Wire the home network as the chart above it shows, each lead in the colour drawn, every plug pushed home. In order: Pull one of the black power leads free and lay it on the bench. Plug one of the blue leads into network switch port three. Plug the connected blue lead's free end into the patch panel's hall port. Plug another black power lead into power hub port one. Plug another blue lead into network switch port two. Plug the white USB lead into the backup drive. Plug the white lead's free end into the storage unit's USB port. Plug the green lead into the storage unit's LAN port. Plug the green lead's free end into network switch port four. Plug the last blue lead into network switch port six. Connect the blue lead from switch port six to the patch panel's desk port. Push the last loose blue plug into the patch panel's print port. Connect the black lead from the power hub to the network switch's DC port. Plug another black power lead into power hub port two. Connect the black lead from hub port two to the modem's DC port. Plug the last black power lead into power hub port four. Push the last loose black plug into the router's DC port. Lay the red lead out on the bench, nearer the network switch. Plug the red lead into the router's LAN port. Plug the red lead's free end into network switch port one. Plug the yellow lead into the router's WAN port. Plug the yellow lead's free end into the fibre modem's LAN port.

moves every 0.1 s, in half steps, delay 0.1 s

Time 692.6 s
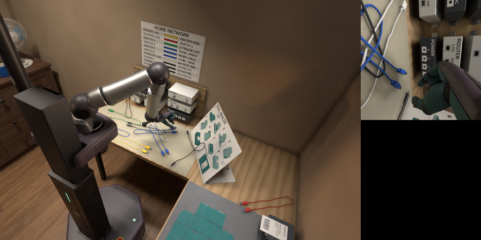C540 R504727510570571505493500600013t515527624i516567626m506544574r490541566l478540559e483606451

R496506537503452483500e517530476
R496512539506452484500
R498532536505458487500
R498552526505468489500
R499548516503480493500
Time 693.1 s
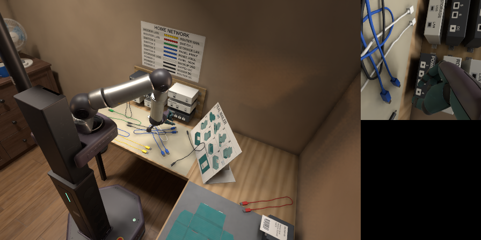C540 R504730519572563530462500592013t515527624i516567626m506544574r490541566l478540559e487614448

hold
hold
hold
hold
R498524501
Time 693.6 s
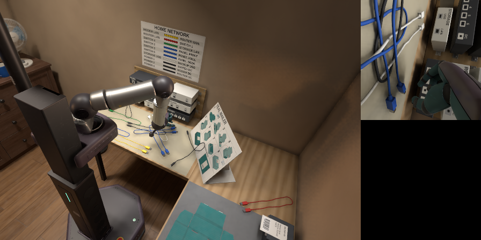C540 R504735520571561535456500590013t515527624i516567626m506544574r490541566l478540559e488618448

R497548502
R495560503
R497554502e509556506
R497534499
hold
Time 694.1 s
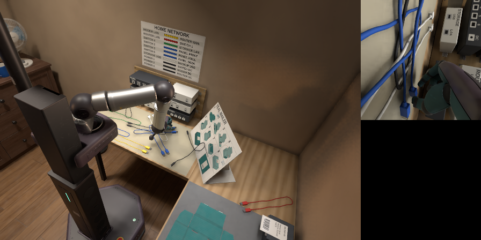C540 R504745521571561534456500590013t515527624i516567626m506544574r490541566l478540559e489628450

hold
hold
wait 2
Rt500505500i500494500
hold
Ri500493500
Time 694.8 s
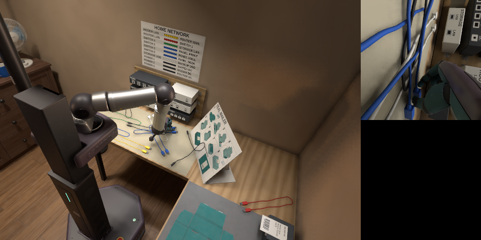C540 R504745521571561534456500590007t515531624i516562626m506544574r490541566l478540559e490628449

Rt500504500i500493500
Rt500504500i501494500
Rt500504500i501493499
Rt500503499
Rt501508497i501491496m500500498r500500498l501500499
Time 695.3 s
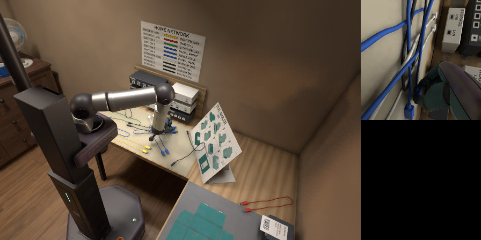C540 R504745521571561535456500590002t515533625i516556626m506544574r490541566l478540559e490628449

Rt501512496i502488495m500500497r500500497l501500497
Rm500500497
Rm500500497r500500497l501500498
Rt502512496m500500497r500500497l500500498
Rm500500497l500500498
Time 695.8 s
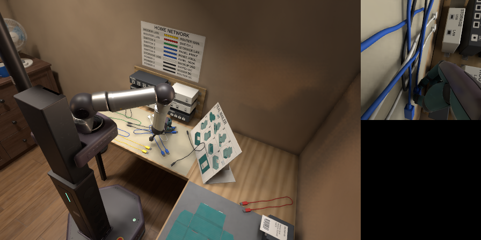C540 R504745521571561535456500590001t515534624i516556625m506544570r490541561l479540556e490628449

Rm500500497r500500497l500500498
hold
Rt502511497m500500497r500501497l500501498
R497492499t502514496i503486495m500500497
R497466499t503522491i504479490
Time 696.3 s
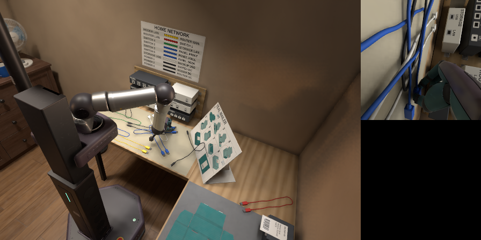C540 R504745521571561535456500590001t515534624i517556626m507544565r491541558l479541552e490628449

R499432498t503526489i504475488m500501498r499501499l500501499
R500396500t503526489i504474487
R499374498497500499500r499501499l500501499e470378482
R497362499492498496500t504526489r500501499e456362482
R495358496488494494500
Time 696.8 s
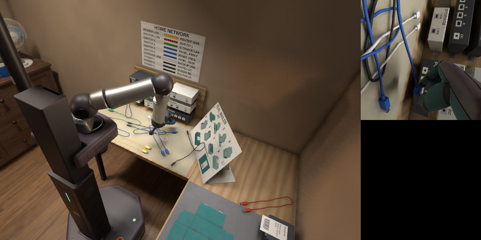C540 R504726521571561534456502590000t515535624i516555625m507545563r490542556l478542551e485609447

R487358492484492491500
R478360486480490489500
R466362480478490489500
R457366474476490487500
R447370466475490485500
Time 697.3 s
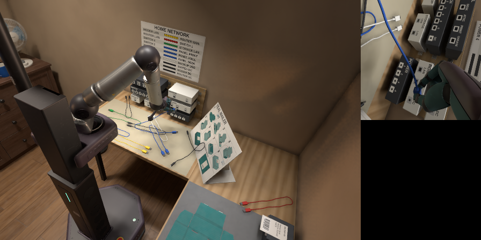C540 R499698518573561531451517585000t515535624i516555625m507545563r490543556l478542551e467579444

R444374461477490484500
R445372463477488484500e362398442
R450374467478488486500e370418425
R463390475479490488500e395442422
R475410481483492490500e424466426
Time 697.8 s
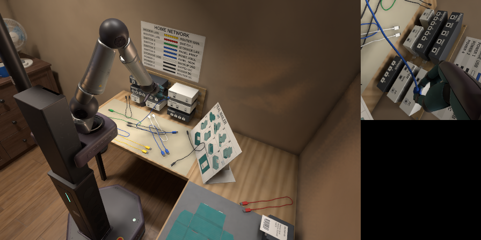C540 R489672511577557527447535577000t515535624i516555625m507545563r490543556l478542551e440559433

R484426487486494490500e462488421
R490432490489494491500e494506404
R493426490489494491500e519522387
R494416492488494489500e528532383
R495406493488494489500
